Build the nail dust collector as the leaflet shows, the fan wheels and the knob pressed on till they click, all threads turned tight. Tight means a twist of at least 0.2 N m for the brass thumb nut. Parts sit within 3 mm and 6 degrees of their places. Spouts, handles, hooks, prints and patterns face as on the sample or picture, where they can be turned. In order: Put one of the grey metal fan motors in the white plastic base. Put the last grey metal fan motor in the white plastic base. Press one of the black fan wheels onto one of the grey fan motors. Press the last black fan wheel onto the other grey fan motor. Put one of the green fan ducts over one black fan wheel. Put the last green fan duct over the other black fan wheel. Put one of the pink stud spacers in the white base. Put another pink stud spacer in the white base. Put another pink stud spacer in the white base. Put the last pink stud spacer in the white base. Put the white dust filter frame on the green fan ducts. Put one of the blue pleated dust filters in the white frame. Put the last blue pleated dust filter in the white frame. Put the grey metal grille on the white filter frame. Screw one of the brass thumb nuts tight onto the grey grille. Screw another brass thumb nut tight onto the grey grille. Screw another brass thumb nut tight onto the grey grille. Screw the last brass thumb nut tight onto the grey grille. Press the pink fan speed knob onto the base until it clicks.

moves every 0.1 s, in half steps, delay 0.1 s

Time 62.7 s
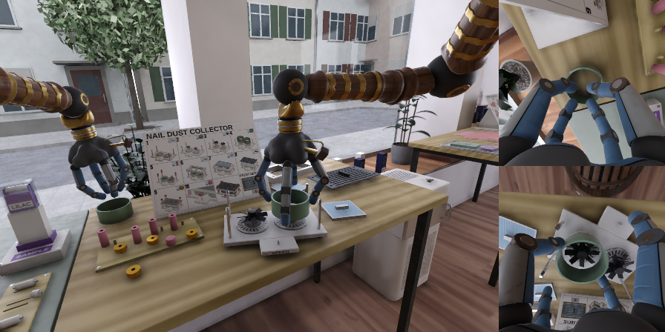C517 R524568399500600500404500526095t500444679i616500677m500558679r384500677e628495411 L385567428509599511576500436033t500526678i526500679m500474679r474501679e397474320

R503518499
R503512499
R501510498
hold
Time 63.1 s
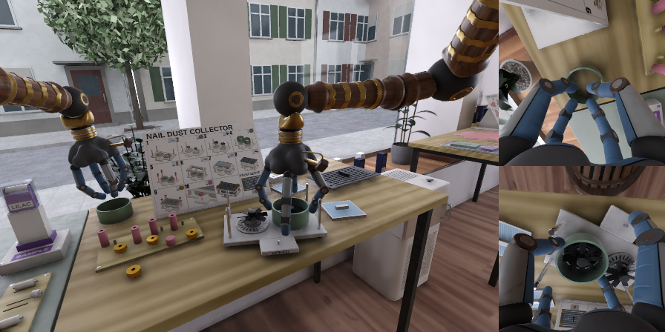C517 R525574399500600500403500526095t500444679i616500677m500558679r384500677e628497410 L385567428509599511576500436033t500526678i526500679m500474679r474501679e398474320

R501500498
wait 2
R501500498t500508498m500488497
Rt500503499m500496499
Rt500499500m500501500
Rt500499500m500501500
Rt500498500m500502500
